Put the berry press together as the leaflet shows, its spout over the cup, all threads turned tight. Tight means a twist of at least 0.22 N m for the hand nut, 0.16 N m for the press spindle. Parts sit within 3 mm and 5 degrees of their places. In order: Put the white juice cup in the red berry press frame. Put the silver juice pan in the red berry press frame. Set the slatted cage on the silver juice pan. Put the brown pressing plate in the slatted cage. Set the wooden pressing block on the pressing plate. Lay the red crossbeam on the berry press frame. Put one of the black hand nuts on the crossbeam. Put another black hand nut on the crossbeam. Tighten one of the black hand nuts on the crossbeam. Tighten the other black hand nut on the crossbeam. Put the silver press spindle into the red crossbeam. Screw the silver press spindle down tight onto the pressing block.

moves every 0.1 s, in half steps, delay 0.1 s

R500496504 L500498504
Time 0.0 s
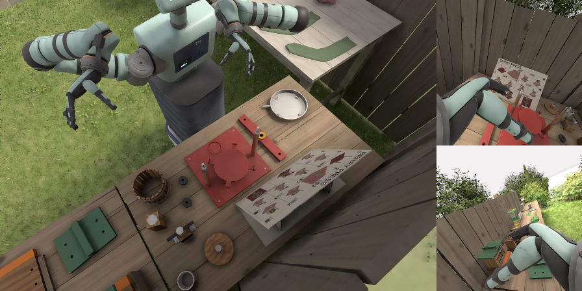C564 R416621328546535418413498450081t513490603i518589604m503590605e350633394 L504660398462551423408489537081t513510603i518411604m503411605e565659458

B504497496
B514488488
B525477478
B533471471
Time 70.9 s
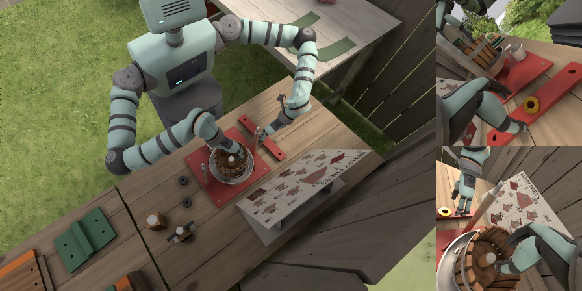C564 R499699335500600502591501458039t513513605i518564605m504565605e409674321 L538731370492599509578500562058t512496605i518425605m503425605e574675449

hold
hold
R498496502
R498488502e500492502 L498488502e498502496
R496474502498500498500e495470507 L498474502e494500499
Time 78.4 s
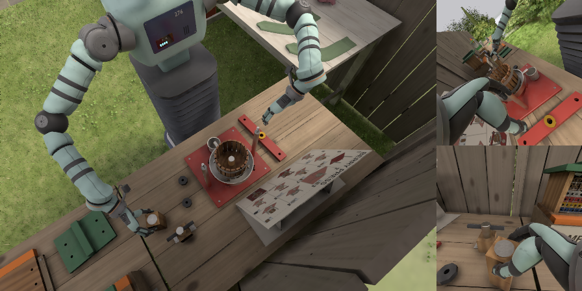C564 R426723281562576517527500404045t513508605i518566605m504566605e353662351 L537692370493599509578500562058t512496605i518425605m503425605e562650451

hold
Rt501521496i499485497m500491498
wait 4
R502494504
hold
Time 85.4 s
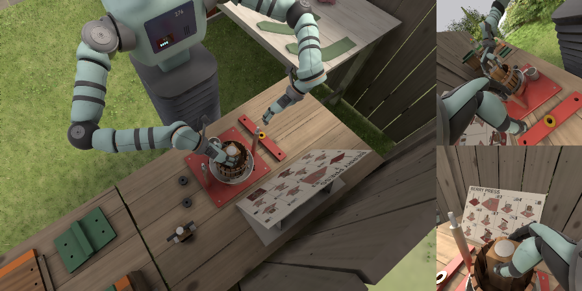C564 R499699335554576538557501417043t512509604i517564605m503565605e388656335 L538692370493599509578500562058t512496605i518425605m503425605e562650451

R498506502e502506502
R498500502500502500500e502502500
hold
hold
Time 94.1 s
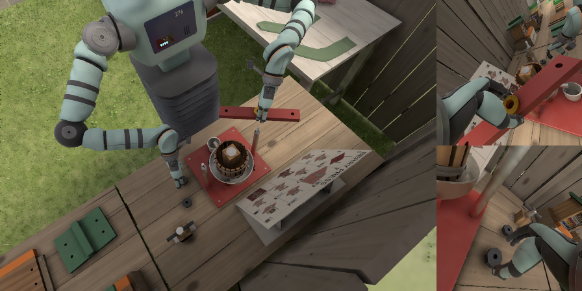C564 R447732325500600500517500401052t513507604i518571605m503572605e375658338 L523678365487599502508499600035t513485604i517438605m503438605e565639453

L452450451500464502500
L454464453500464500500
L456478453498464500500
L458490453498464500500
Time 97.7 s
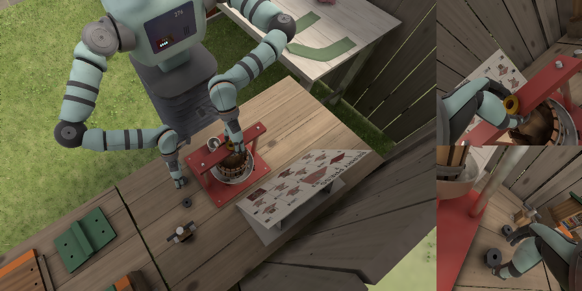C564 R447733324500600500517500401052t513507604i518571605m503572605e375658338 L499687336488599493443499582035t512485604i517438605m503437605e540636415

hold
hold
R500512502 L500496504t501489498i500507499m500504499
R500528502 Lt500499500i500500501m500500501
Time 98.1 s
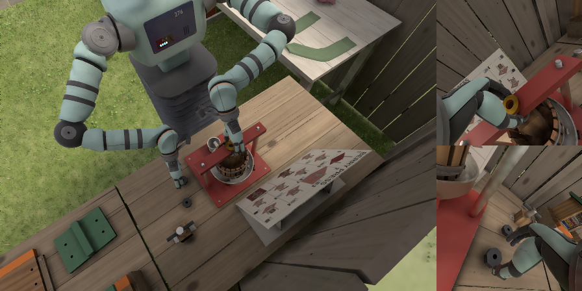C564 R447733324500600500517500401052t513507604i518571605m503572605e375658338 L499687336488599492443499582035t512485604i517438605m503437605e540636415

R500530504 L500494504t500501500i500499500m500499500
R500528504 Lt500501500i500499500m500498500
R500524502 L500494502t500502500i500498499m500498499
R500518504t500503500i500497500m500497500 Lt500503500i500498500m500497500
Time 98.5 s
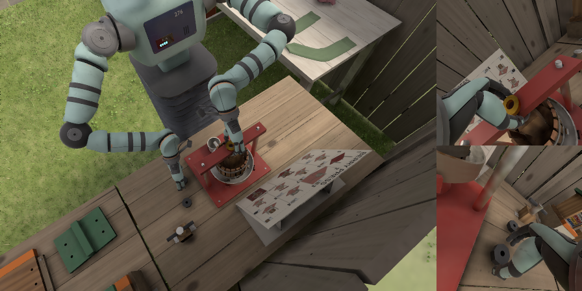C564 R447740324500600500517500401052t513507604i518571605m503572605e377662340 L499687336488599492443499582039t512487605i518436606m503435605e540636415

R500508504t500505500i500495500m500495500e508502499 L500494504t500508500i500493500m500493500
R500500502t500505500i500495500m500495500 L500490504t500506500
Rt500505500i500495500m500495500 L500472504t500503500
Rt500504500i500495500m500495500 L500452504t500501500i500497500m501498500
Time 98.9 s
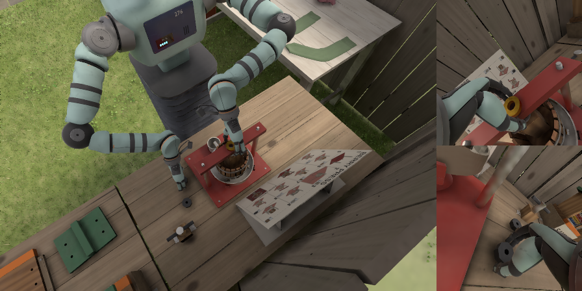C564 R447743324500600500517500401043t513511604i518567605m503567605e378663340 L499685336488599493443499582051t512493605i518430606m503429605e540636415

Rt500504500i500495500m500495500 L507446509t500506500i500493500m501493500
Rt500504500i500495500m500495500 L516452520t500509500i500491500m500491500
Rt500504500i500495500m500495500 L534464536
Rt500499500i501500500m500497500 L552476552m500496500
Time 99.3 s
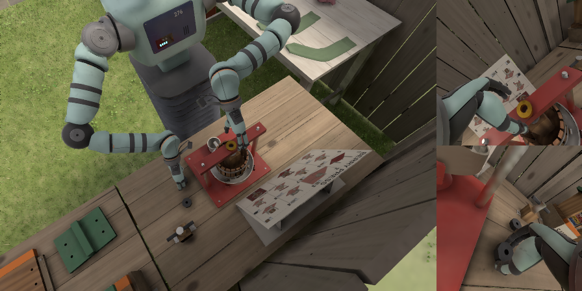C564 R447742324500600500517500401034t513514604i518561606m503561606e378663340 L503674340488599492443500582068t512501605i518421606m503421605e545629419

Rt500506499i500497499m500498499 L566490563
Rt501513498i500493499m500497499 L573500570
Rt501518496i499490497m500496498 L575508574
Rt501516497i499490498m500495498 L575514572
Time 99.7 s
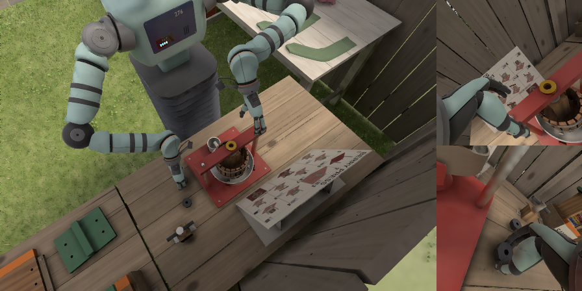C564 R447742324500600500517500401032t513515604i518561605m503561605e378663340 L516674352488599492443500582070t512503605i518420606m503419605e555628431

Rt501517496i499489497m500493498 L575518572
L575518572
L573518570
L573520570
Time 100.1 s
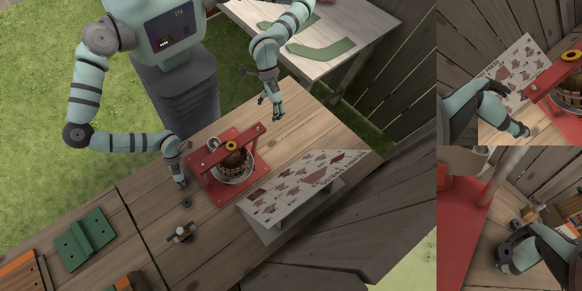C564 R447742325500600500517500401031t513516604i517560605m503560605e378663340 L535678370488599492443500582070t512503605i518420606m503419605e566630457

L573520570
L568520567
L557518554
L541512540
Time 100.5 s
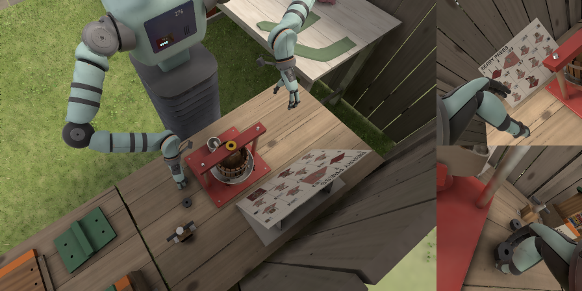C564 R447742325500600500517500401031t513516604i517560605m503560605e378663340 L548683382488599492443500582070t512503605i518420606m503419605e568630472

L521504522
hold
hold
hold
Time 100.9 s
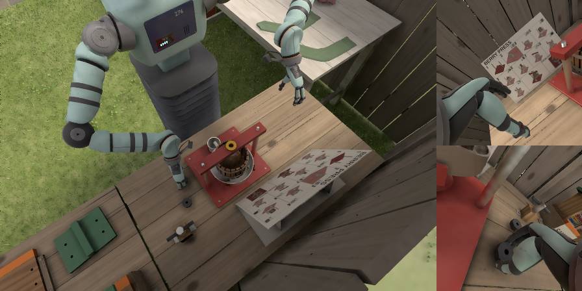C564 R447742325500600500517500401031t513516604i517560605m503560605e378663340 L553684386488599492443500582070t512503605i518420606m503419605e568629479

hold
hold
hold
L498498500
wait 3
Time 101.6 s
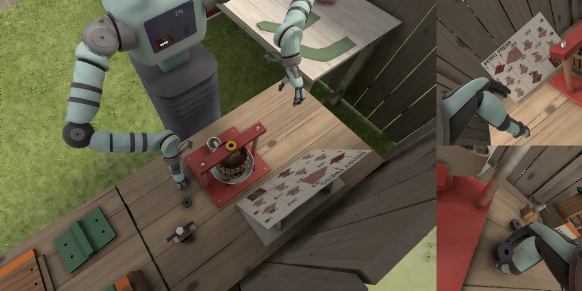C564 R447742325500600500517500401031t513516604i517560605m503560605e378663340 L552684386488599492443499582070t512503605i518420606m503419605e568630479

R498480502
R498464502
R502462504500498500500
R507462507500494500500
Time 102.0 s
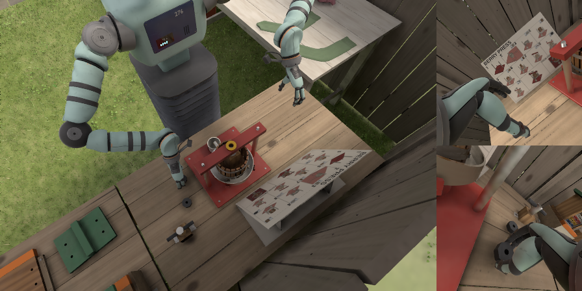C564 R447738325500600500517500401031t513516604i517560605m503560605e377661339 L552684386488599492443499582070t512503605i518420606m503419605e568630479

R512450513500490500500
R518434520500486500500
R527418527500480500500e506456485
R532406532500476500500e510448483
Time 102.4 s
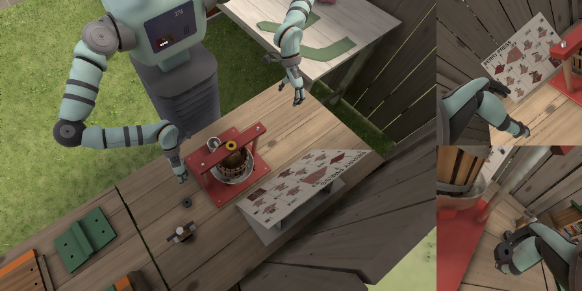C564 R451726328500600500526500403031t513516604i517560605m503560605e376656338 L552684386488599492443499582070t512503605i518420606m503419605e568630479

R536402532500474500500e512448484
R538404534502474500500e518450486
R546406533502474500500
R552410532500472500500
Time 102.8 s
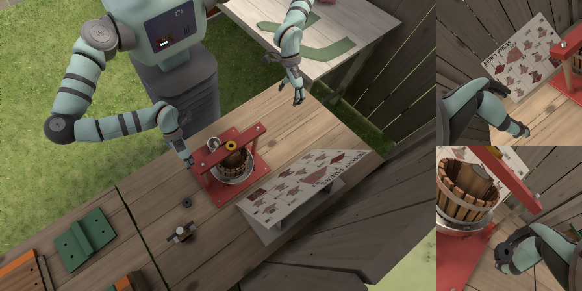C564 R460705335500600500544500410031t513516604i517560605m503560605e379645334 L552684386488599492443499582070t512503605i518420606m503419605e568630479

R560414531500472500500
R566420531502474500500
R574426528502474500500
R580432527500474500500
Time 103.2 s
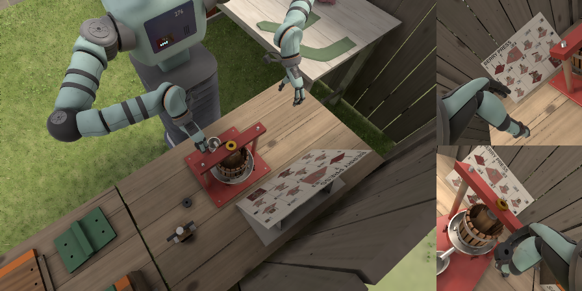C564 R474687341500600500562500421031t513516604i517560605m503560605e388636332 L552684386488599492443499582070t512503605i518420606m503419605e568630479

R584438526500474500500
R588444526500474498500
R592450526500472498500
R593458523500470498500
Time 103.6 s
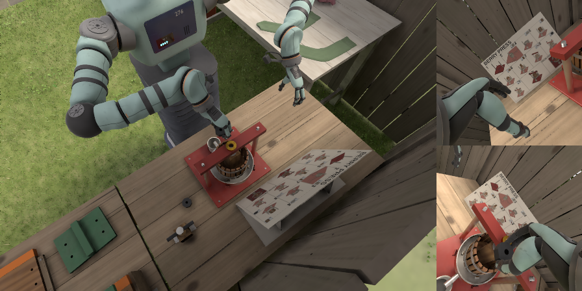C564 R493675347499600500577501436031t513516604i517560605m503560605e404631331 L553684386488599492443499582070t512503605i518420606m503419605e568630479

R593472521500470498500
R591486518500470498500
R580504513500474498500
R565520508500478498500
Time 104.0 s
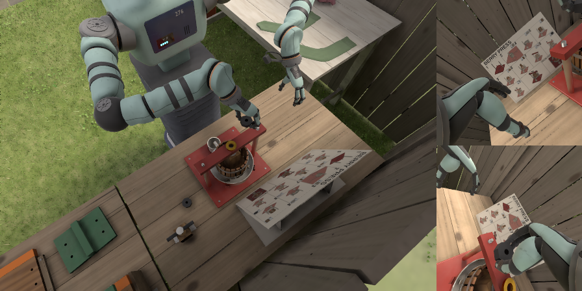C564 R514670351499600500589501455031t513516604i517560605m503560605e421630335 L553684386488599492443499582070t512503605i518420606m503419605e568630479

R541530505500484498500 L496496500
R518530502500492498500
R504518500
R498506500
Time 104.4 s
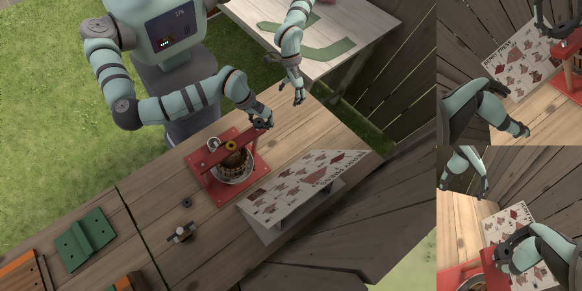C564 R523676353499600501593501464031t513516604i517560605m503560605e429636339 L553684386488599492443499582070t512503605i518420606m503419605e568630479

R496500500500500498500
hold
hold
R496504500
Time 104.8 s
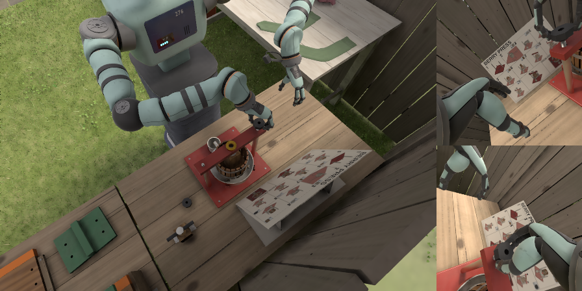C564 R523676352500600501593500464031t513516604i517560605m503560605e429637339 L553684386488599492443499582070t512503605i518420606m503419605e568630479

R496512500
R496516500
R496514500
R498508502
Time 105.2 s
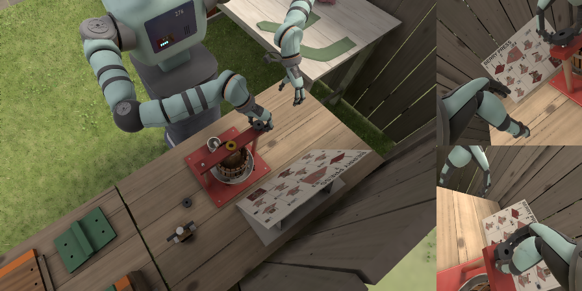C564 R523680352500600501593500464031t512516604i517560605m503560605e429639339 L553684386488599492443499582070t512503605i518420606m503419605e568630479

R498500502
hold
hold
R496498502500542500500
R496498502500586500500
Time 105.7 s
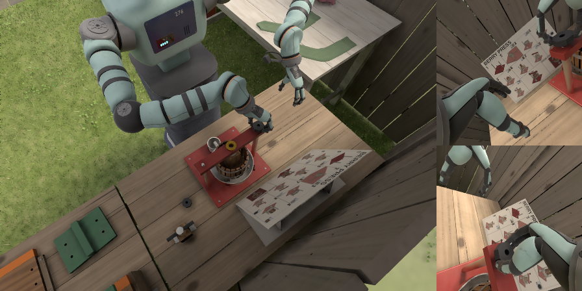C564 R523680352500600501593500464031t512516604i517560605m503560605e429639339 L552684386488599492443499582070t512503605i518420606m503419605e568630479

R496500502498602500500
R496498502498598500500
R498498502498560500500
R498498502500522500500
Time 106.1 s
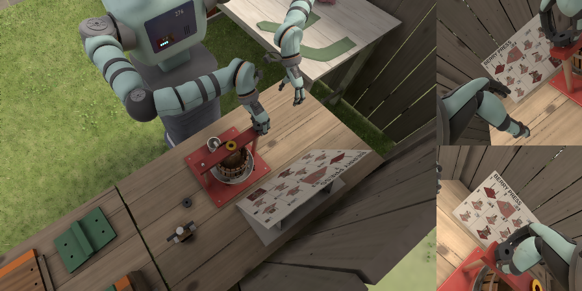C564 R523680352500600500549500413031t511517604i518560605m503560605e440633345 L553684386488599492443499582070t512503605i518420606m503419605e568630479

R496498500500504500500
Rt505516497m501493498
Rt503512498i499491499m501495499
Rt500504500i500497500m500498500
